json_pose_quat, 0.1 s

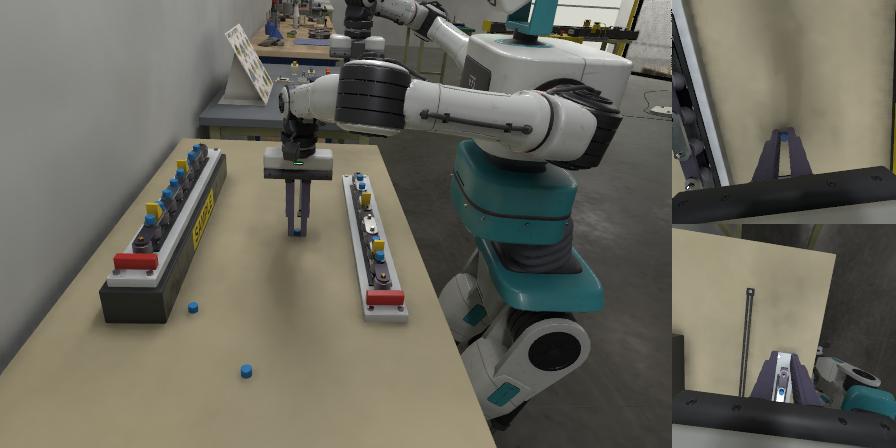R 365 -302 187, 0 0 -100, -100 -9 0, 22. L 462 58 16, 0 0 -100, 100 10 0, 14. Base. Camera 372 912 479, 1 -89 -46, -100 -4 5
{"right": {"position": [0.365, -0.302, 0.187], "rotation": [0.001, 0.737, -0.676, 0.000], "gripper": 0.022}, "left": {"position": [0.462, 0.058, 0.016], "rotation": [0.001, 0.671, 0.741, 0.000], "gripper": 0.014}, "base": [0.000, 0.000, 0.000]}

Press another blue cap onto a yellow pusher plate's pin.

{"left": {"position": [0.454, 0.055, 0.044], "gripper": 0.000}}
